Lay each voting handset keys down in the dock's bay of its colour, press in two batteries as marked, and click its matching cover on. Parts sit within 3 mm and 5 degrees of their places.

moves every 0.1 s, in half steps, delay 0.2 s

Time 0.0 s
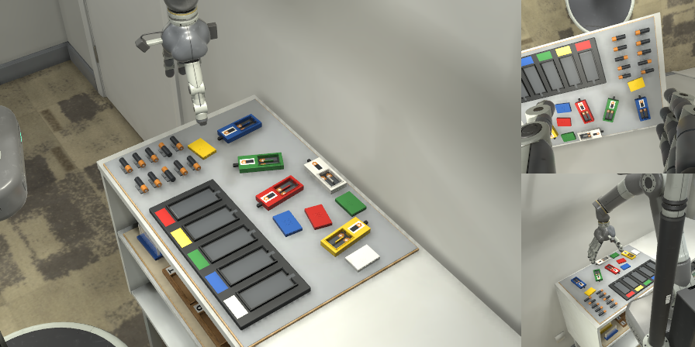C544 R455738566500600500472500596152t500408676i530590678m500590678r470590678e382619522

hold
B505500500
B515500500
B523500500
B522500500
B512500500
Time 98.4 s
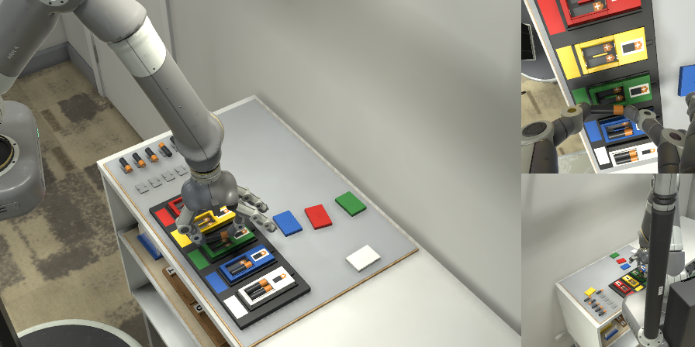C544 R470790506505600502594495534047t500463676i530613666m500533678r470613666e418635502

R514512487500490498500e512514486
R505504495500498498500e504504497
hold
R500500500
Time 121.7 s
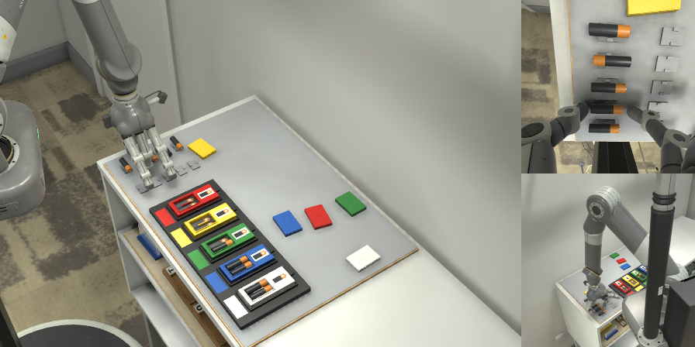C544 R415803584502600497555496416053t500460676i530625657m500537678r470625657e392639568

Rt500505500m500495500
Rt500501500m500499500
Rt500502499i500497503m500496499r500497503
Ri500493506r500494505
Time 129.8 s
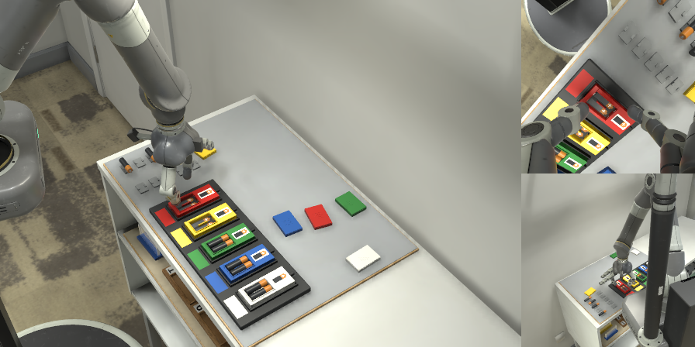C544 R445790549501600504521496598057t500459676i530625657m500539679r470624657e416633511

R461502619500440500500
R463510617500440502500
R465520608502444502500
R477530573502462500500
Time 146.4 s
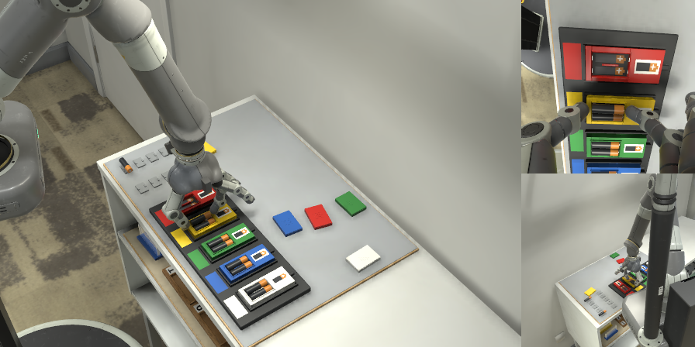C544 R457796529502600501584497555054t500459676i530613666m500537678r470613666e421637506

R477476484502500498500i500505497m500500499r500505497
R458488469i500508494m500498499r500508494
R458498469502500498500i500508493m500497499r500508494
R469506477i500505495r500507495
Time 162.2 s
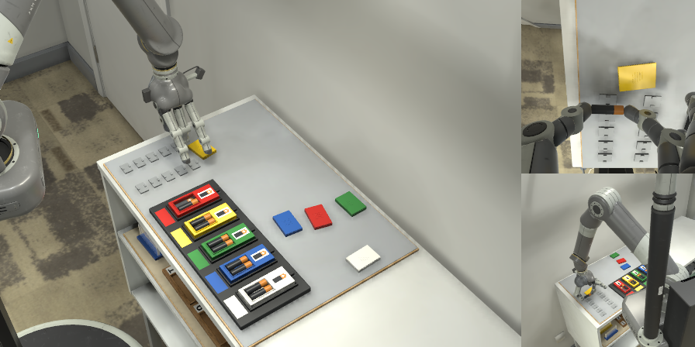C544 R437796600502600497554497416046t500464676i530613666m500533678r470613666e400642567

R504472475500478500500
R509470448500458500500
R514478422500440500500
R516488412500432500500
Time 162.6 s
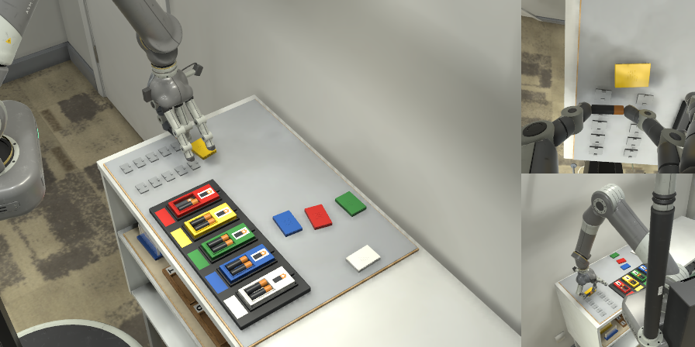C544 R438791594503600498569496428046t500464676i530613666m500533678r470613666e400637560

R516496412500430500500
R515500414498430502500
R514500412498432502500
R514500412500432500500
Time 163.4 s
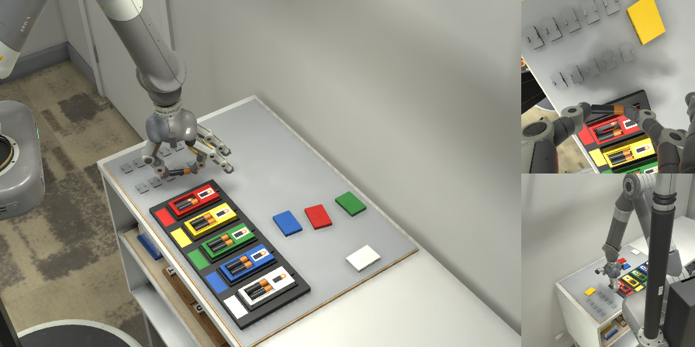C544 R445790555504600501596496528046t500464676i530613666m500533678r470613666e411631528

R507516460500468502500
R504514479500484500500
R501508492498494498500
R500502498498498500500
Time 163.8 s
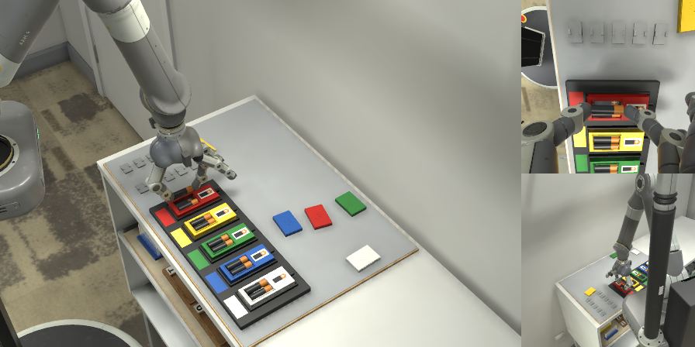C544 R447793545502600502585497553046t500464676i530613666m500533678r470613666e415632520

R500500500500500500500
hold
hold
R500508502
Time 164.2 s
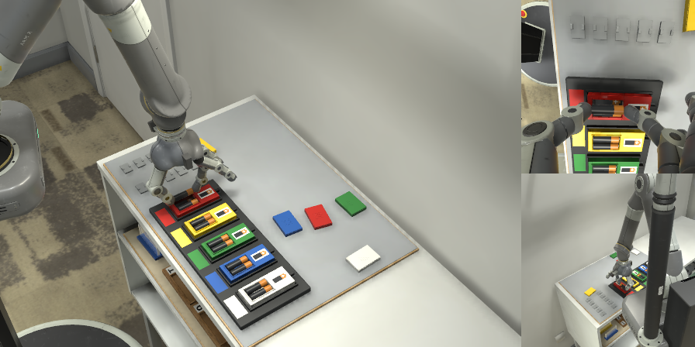C544 R447793544503600502584497554046t500464676i530613666m500533678r470613666e416633520

R500516502498498502500
R502516500
R502510500500500500500m500496499
R500504500t500501500m500499500
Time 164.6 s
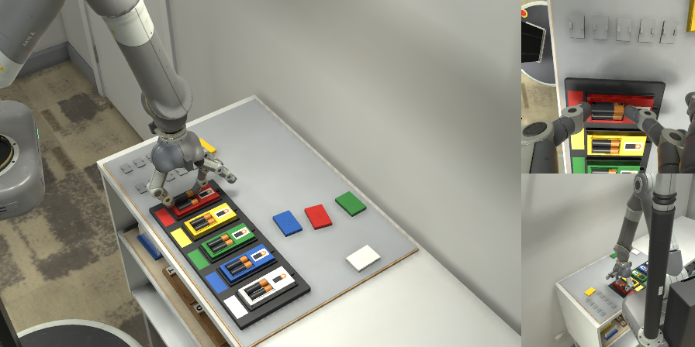C544 R447796544502600501583498555046t500464676i530613666m500533678r470613666e418635521

Rt500499500m500501500
Rt500498500m500503500
Rt500496500m500504501
Rt500496500m500506501
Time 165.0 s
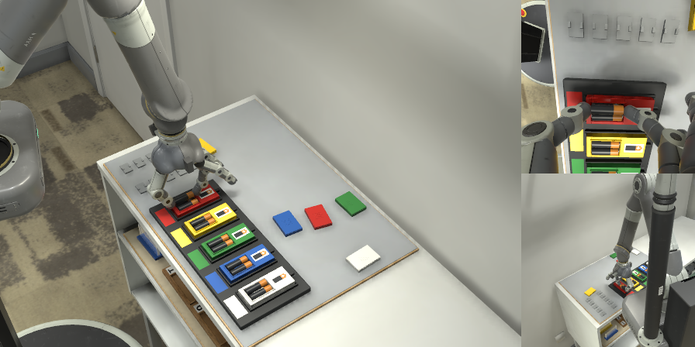C544 R447796544502600502584497555047t500463676i530613666m500533678r470613666e418635521

hold
Rm500507501
Rm500507501
Rm500507501
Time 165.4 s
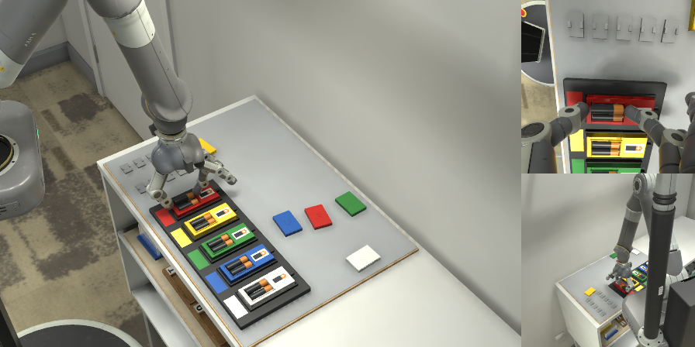C544 R447796544502600502584497555052t500459676i530613666m500535677r470613666e418635521

R500500500m500507501e502502491
R500486500
R497474496500500500500m500505501
R477476484502500498500i500505497m500499500r500505497
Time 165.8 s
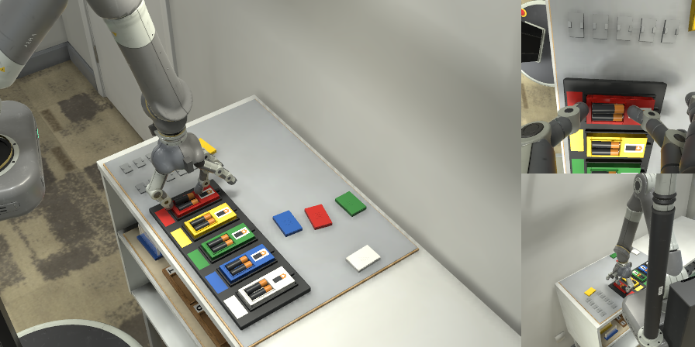C544 R447796544502600501584497555059t500459676i530613666m500541678r470613666e418635521

R456488471502500498500i500508494m500497500r500508494
R458498471502500498500i500508493r500509493
R469506477i500506495m500497500r500507494
R484516489i500505496r500505496
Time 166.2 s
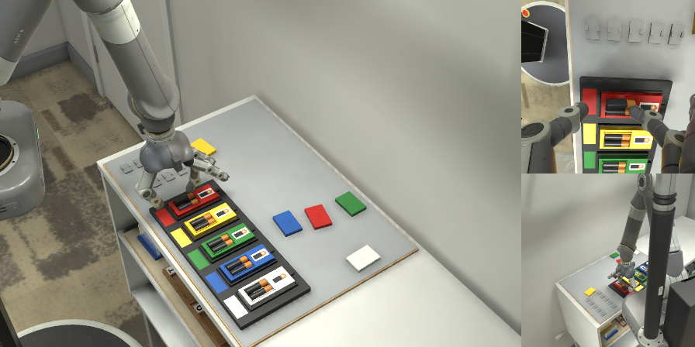C544 R441792540504600502583495555059t500459676i530619662m500541679r470618662e412630518

R495522497
R500520500500500500500
R500518500
hold
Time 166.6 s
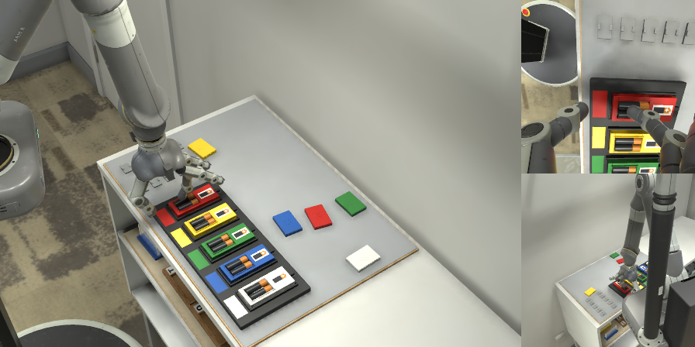C544 R438795538505600503583494555057t500459676i530625657m500539678r470624657e413630520

R498508498m500501501
R498494498
R498480498
R500476500
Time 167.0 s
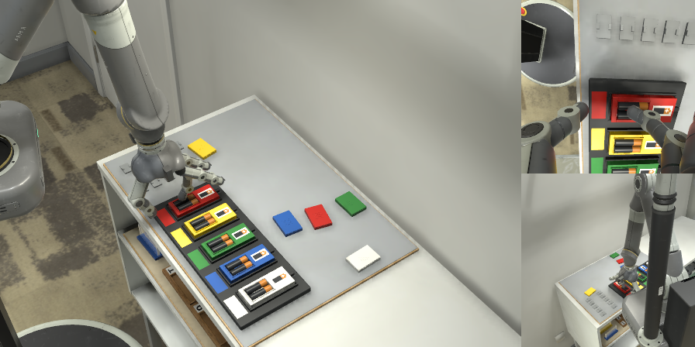C544 R438795538505600504583494555057t500459676i530625657m500539678r470624657e412630521

R500482500
hold
R500498502
hold
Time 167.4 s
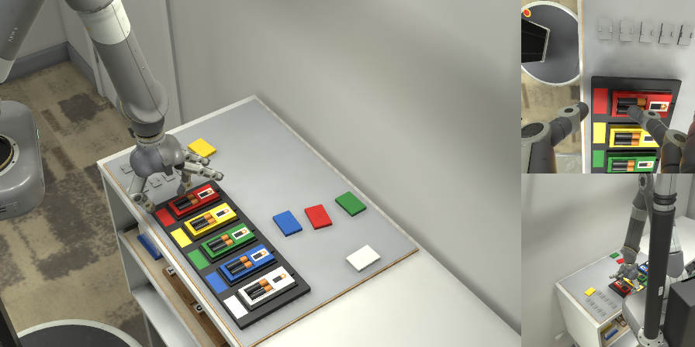C544 R437791538505600503583494555057t500459676i530625657m500539678r470624657e410628518

hold
R518496497500490500500t500496500m500504500
R540492495500476500500t500495500m500505500
R572494491498456502500t500495500
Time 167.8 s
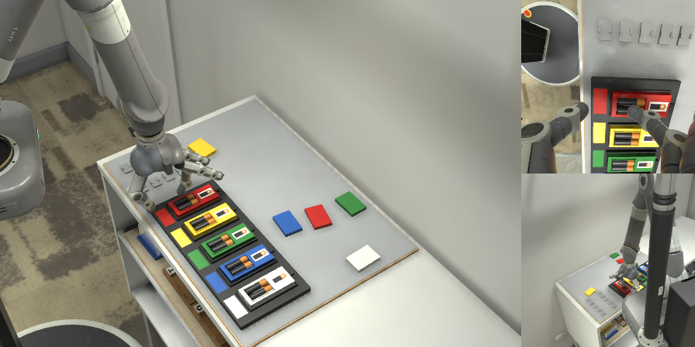C544 R438791538504600503583495556057t500459676i530624657m500539678r470624657e409628517

R600498490498440502500
R612500490498434502500
R612500488498432500500
R612500488500432500500
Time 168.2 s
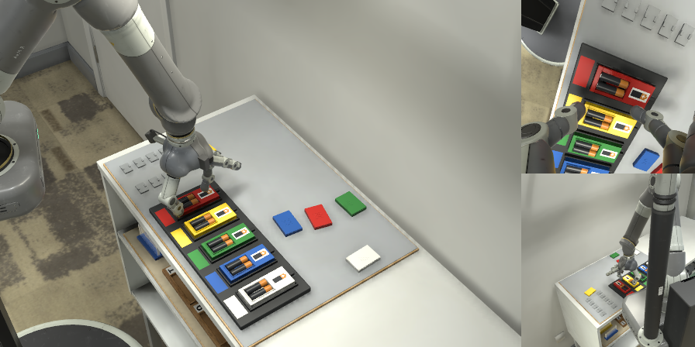C544 R456790536502600503557496582066t500454676i530624657m500544678r470624657e416633506

R612500490500434500500
R612500488498434498500
R610502488498432498500
R606514491498434498500
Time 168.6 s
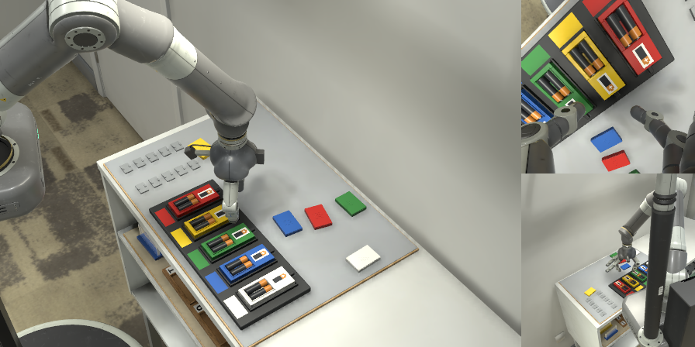C544 R481790533499600503508497600067t500454676i530624657m500544678r470624657e427645493

R598528490497440496500
R568536496499458496500
R534536498500478498500
R512524500
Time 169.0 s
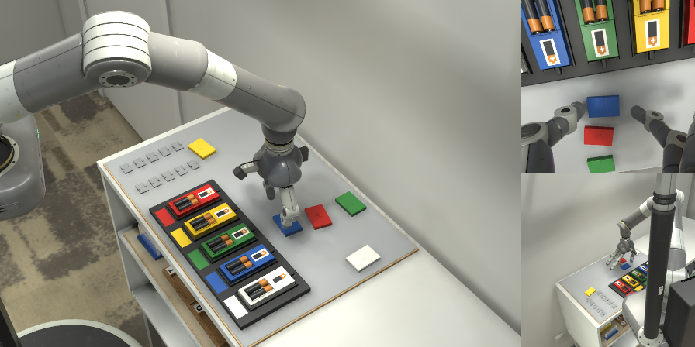C544 R503794530499600501461499592067t500454676i530624657m500544678r470624657e438660490

R504510501500498498500e504508497
Re501504496
R500500500500500498500
hold
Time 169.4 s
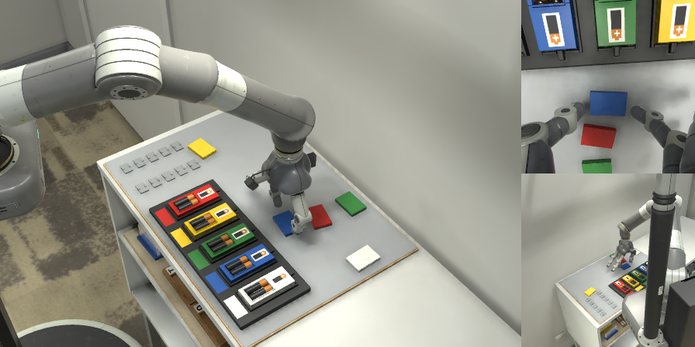C544 R506798530499600501455499589067t500454676i530624657m500544678r470624657e441667490

hold
R500514502
R502528502
R502528502
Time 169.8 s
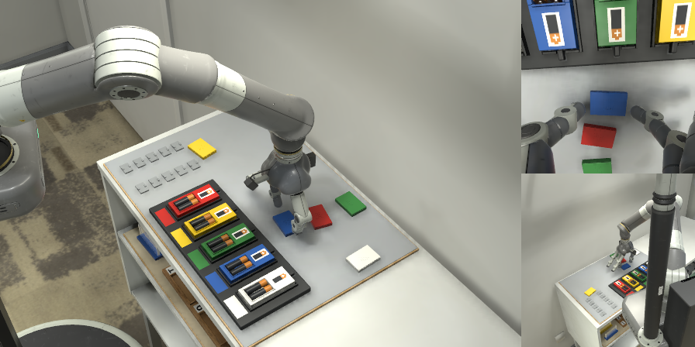C544 R506799530500600501455499589067t500454676i530624657m500544678r470624657e441667489

R500516500t500504500m500496500
R498506498t500505500m500495500
hold
Rt500505500m500495500
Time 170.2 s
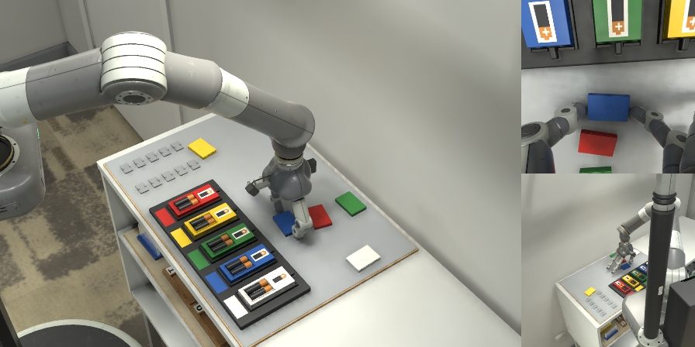C544 R506803531500600501455499589066t500454676i530624657m500543678r470624657e443670490

Rt500505500m500495500
Rt500505500
Rt500505500m500495500
Rt500502500m500497500
Ri500498502m500496499r500496503
R498494500t500503499i500496503r500494505
R498482500i500496504r500494505
R500472500r500494504
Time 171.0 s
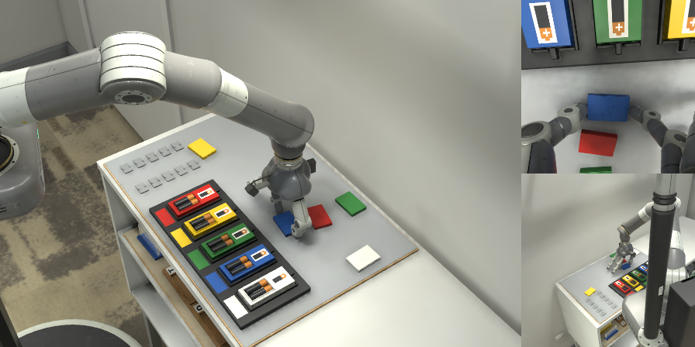C544 R506803530500600500455500589059t500458676i530624657m500540678r470624658e443670490

R500472500i500495504r500496503
R500480500i500497503m500496500r500497502
R502488500
Ri500498501r500499501
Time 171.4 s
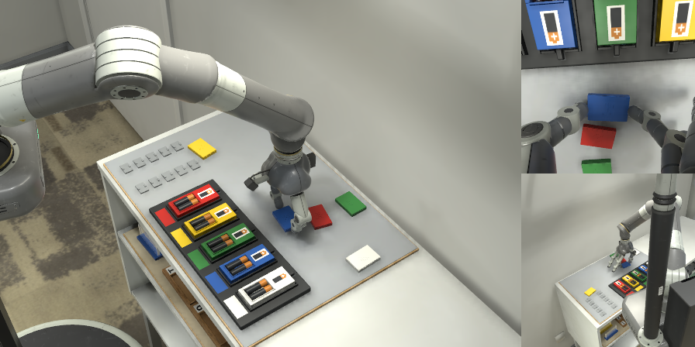C544 R506798530500600501455499589058t500458676i530618662m500540678r470616664e441666490

Rt500502500i500499500
hold
Ri500499501
R498498498
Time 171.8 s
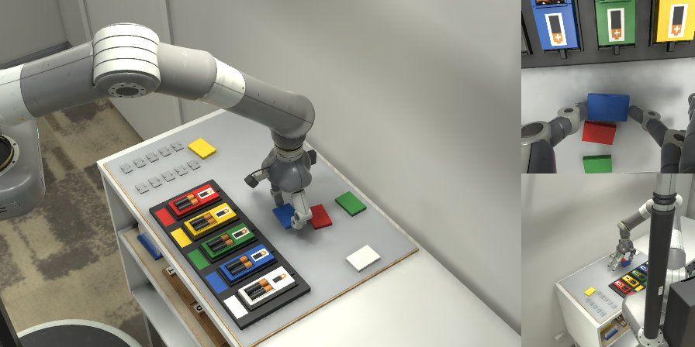C544 R506797530500600501455499589058t500458676i530616664m500540678r470615665e441666490

R495484493500508500500
R487470484500520500500
R473468466500540500500
R464474450500556500500
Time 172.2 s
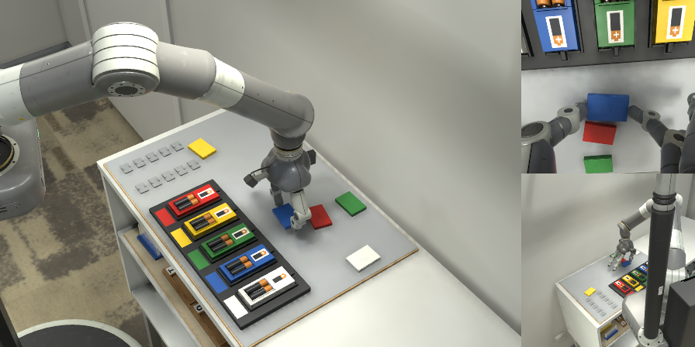C544 R506795530500600501457499590058t500458676i530615665m500540678r470615665e440664489

R459484444500564502500
R459494442500566502500e470466479
R459500444500566500500e472470481
R459500442500564500500
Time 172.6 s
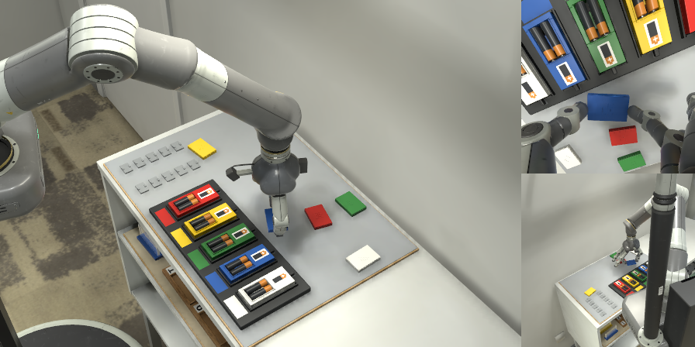C544 R499790520500600501495499600058t500458676i530615665m500540678r470615665e433655486

R457500445500564502500
R457500445500564502500
R459502444500564500500
R462504446500562500500
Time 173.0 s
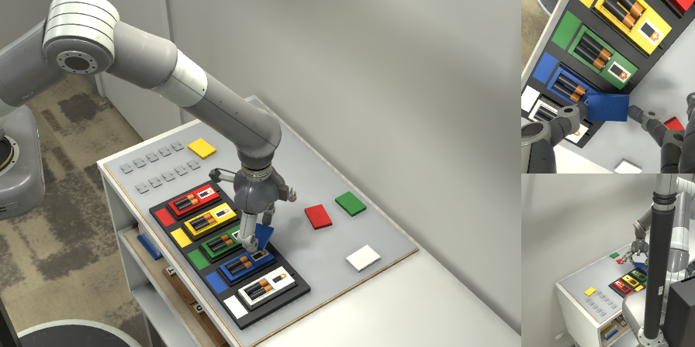C544 R489790508500600501545499589058t500458676i530615665m500540678r470615665e426648483

R470508459500548502500
R481510475498530502500
R490508488498514502500
R495502497500506500500
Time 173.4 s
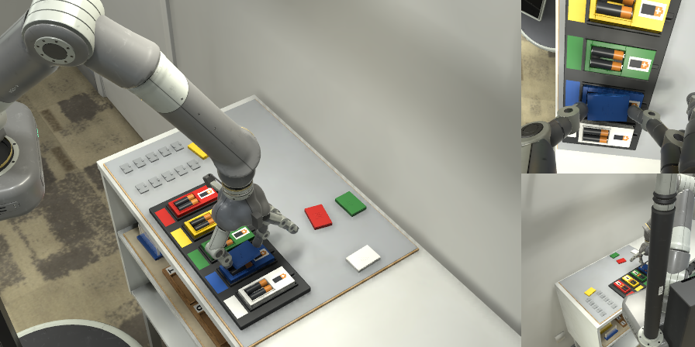C544 R481791497501600501580499560058t500458676i530615665m500540678r470615665e422643482

hold
hold
hold
R502512502
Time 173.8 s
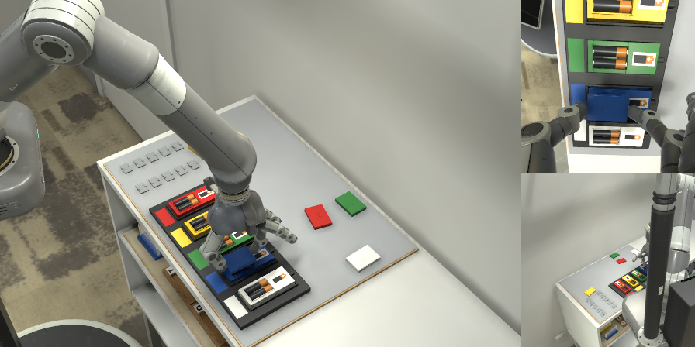C544 R479792495500600501584499554058t500458676i530615665m500540678r470615665e422643482

R502520502500498500500
R500518500
R500510500t500502500m500497500
Rt500501500m500499500
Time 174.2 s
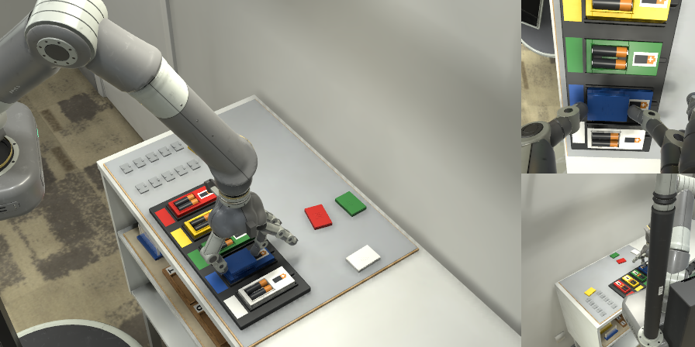C544 R480794495500600501584500555058t500458676i530615665m500540678r470615665e423645482

Rt500499500m500502500
R500502500t500497500m500503500
Rt500496500m500504500
Rt500495500m500504500
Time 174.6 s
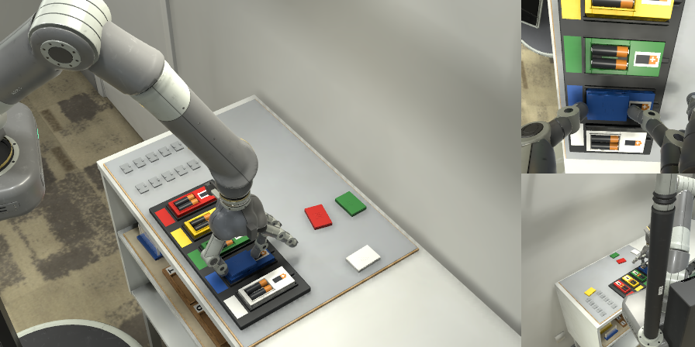C544 R480795495500600501584500555059t500458676i530615665m500540678r470615665e424645482

Rt500497500i500502499r500502499
Ri500506496r500506496
R500498500i500507494r500507494
R500486500i500506494r500506495
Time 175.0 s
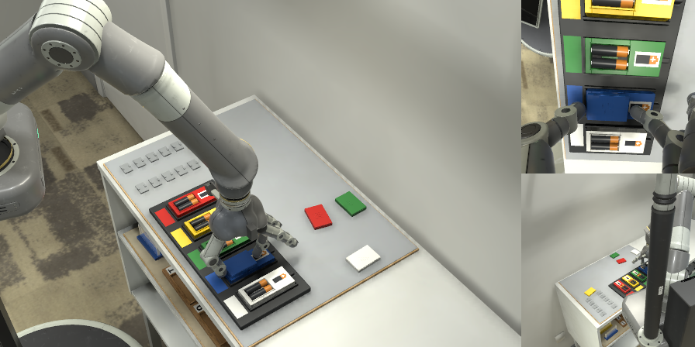C544 R480795495500600501584500555067t500454676i530617663m500544678r470617663e424646482

R495476497i500505496r500505496
R472478483i500503497
R451490468r500501499
R451502468i500505496r500501499
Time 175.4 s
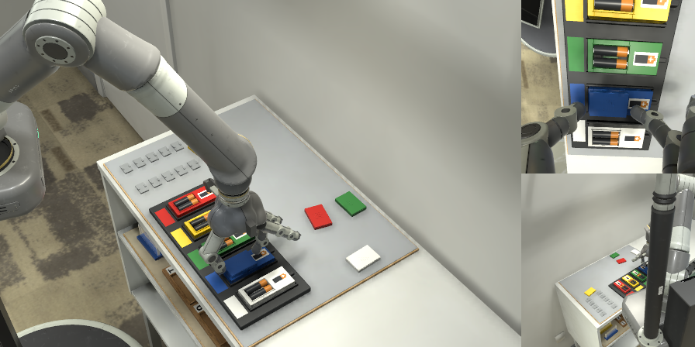C544 R479792494500600501583499555067t500454676i530619662m500544678r470624658e422644482

R465510476i500503497
R483518487i500503497
R495524497i500505496
R498524500i500505496
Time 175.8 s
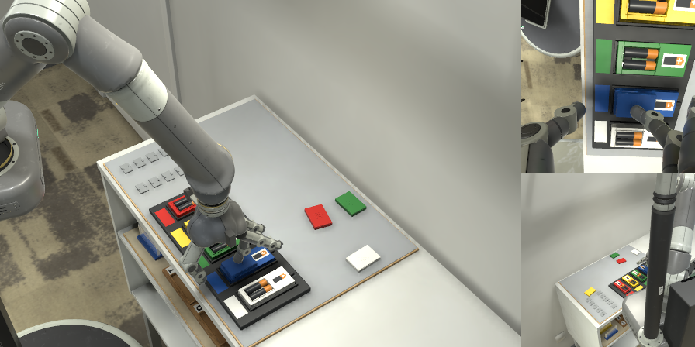C544 R469793488501600501584499555067t500454676i530619662m500544678r470623659e417640479

R496526501i500505496m500502501
R496524499i500505496
R496520499m500503503
R496502499m500503504e505504503
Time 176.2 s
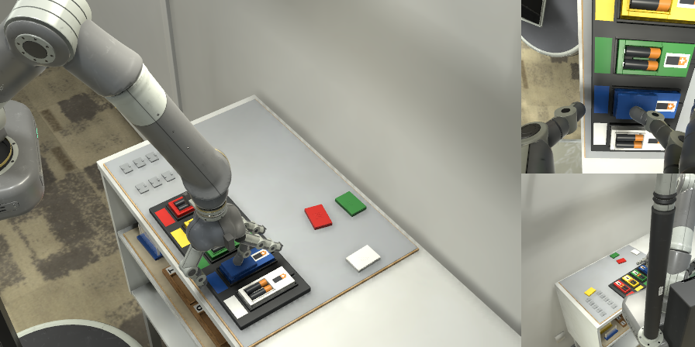C544 R470795488503600502583496555066t500454676i530622659m500543675r470623659e418641478

R496486501m500504505e495494505
R498482502i500503498e493492507
R500482502m500500501e495492507
R500490500m500498499e499496504
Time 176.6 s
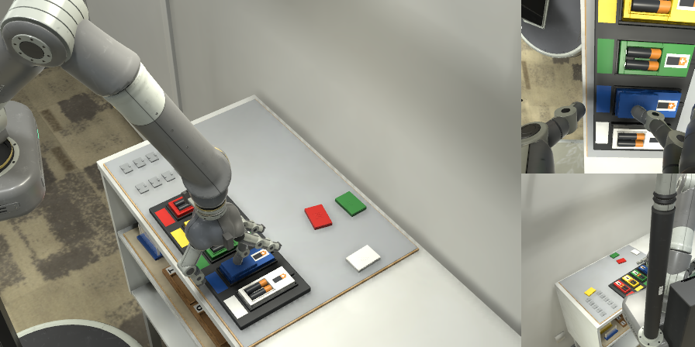C544 R469793488501600501584498555069t500454676i530623659m500546679r470623659e416640478

R500498500498500502500i500501499m500498498e502500502
R500500500
hold
R502500502
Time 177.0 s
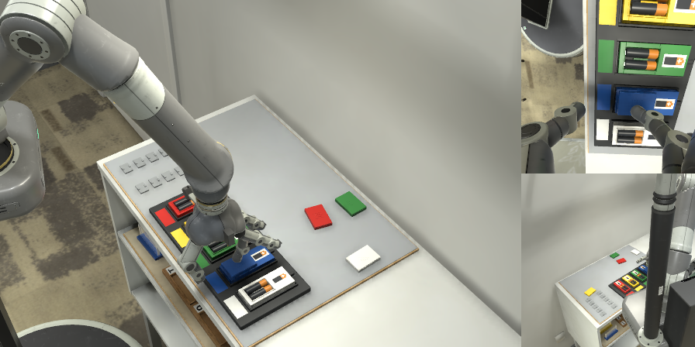C544 R469791488500600500584500555067t500454676i530625657m500545678r470623659e416639479

R514498510500492500500
R529494523500482500500
R555494543500466500500
R578496561500452500500
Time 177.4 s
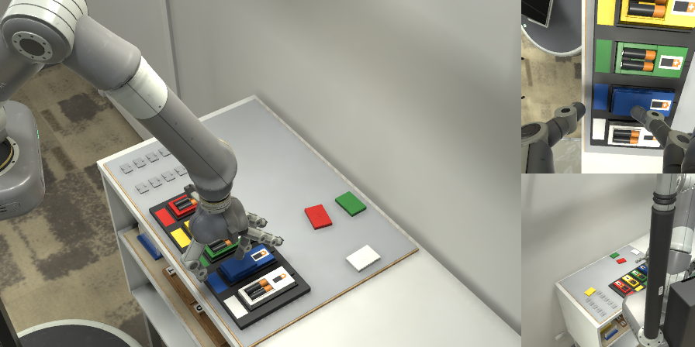C544 R472790491500600500580500561068t500454676i530625657m500545678r470623659e417640479

R588500569500446500500
R590500569500446498500
R588500569500446498500
R586500568500446500500
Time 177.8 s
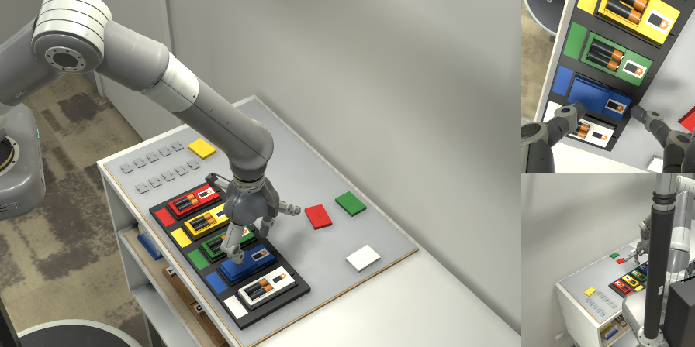C544 R491790505500600500550500587068t500454676i530625657m500545678r470623659e427649482

R588500567502446500500
R590500569502446498500
R588500567500446498500
R586500570500446498500
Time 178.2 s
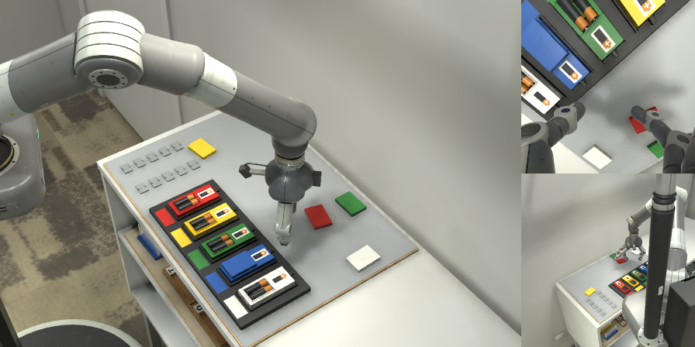C544 R511790520499600501509499600068t500454676i530625657m500545678r470623659e438662489

R586500568502448498500
R585502564502450498500
R576510557500456498500
R564522549499462496500
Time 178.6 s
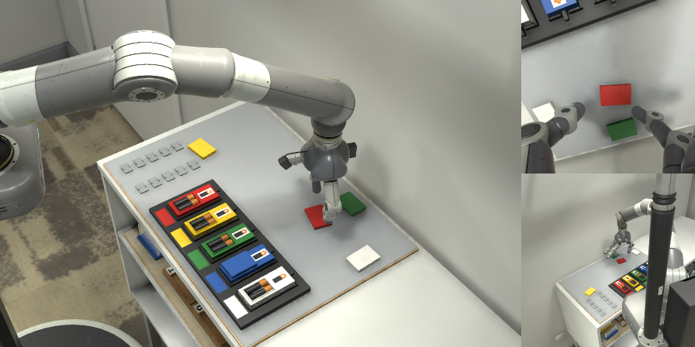C544 R528790533498600501473499596068t500454676i530625657m500545678r470623659e446674497

R554528541499468496500
R535530526500478498500
R521530514500486498500
R511520506
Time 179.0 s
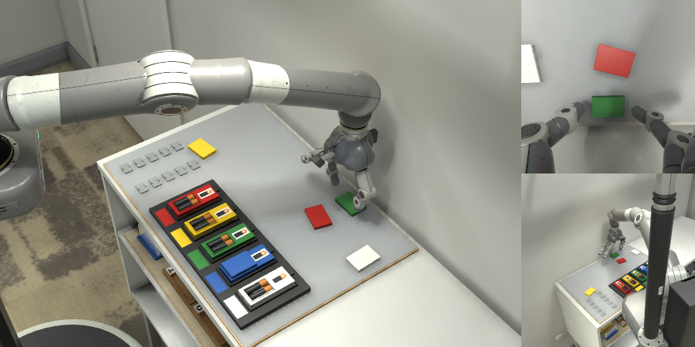C544 R541795543498600501448499585068t500454676i530625657m500545678r470623659e452694512

R504508501
hold
hold
R504514501
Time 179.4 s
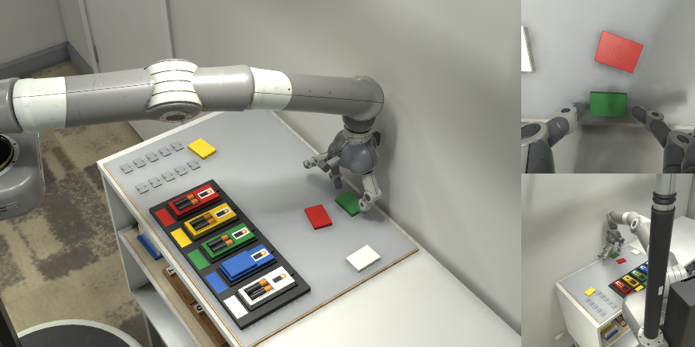C544 R543798544499600500444499583068t500454676i530625657m500545678r470623659e453701516

R505528503
R503528504
R500516500t500504500m500496500
R500506498t500505500m500495500
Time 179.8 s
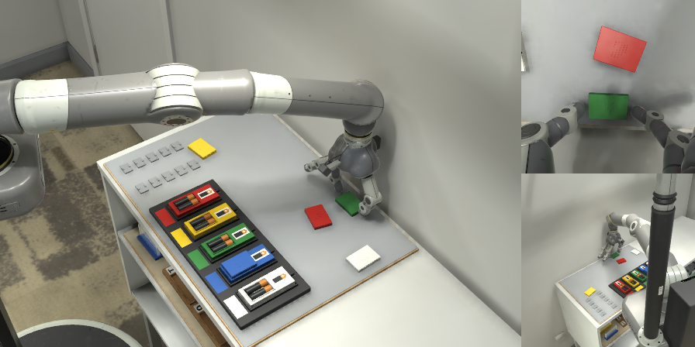C544 R544802545499600500444499583068t500454676i530625657m500545678r470623659e453705518

hold
Rt500505500m500495500
Rt500505500m500495500
Rt500505500m500495500
Rt500505500m500495500
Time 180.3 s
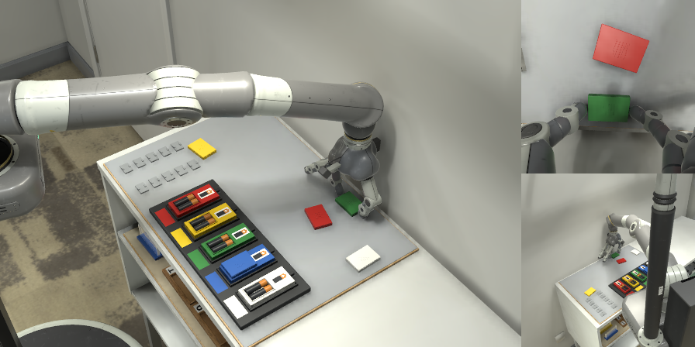C544 R544803545500600500445500583062t500457676i530625657m500542678r470623659e453706518

Rt500501500m500499500
Rt500502499i500497503m500496499r500500499
Ri500494505r500498501
Rt500503499i500494505r500498502
R500494500
R500482500i500496503r500502499
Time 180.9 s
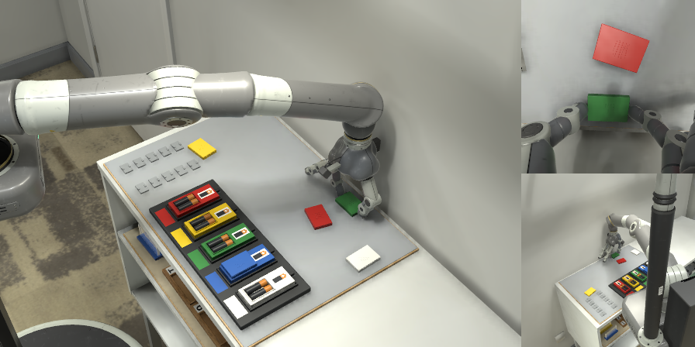C544 R544803545500600500445500583059t500458676i530621660m500540678r470618662e453706518

R500472500i500496503
R498470498
R500480498r500498501
R500488500r500497502
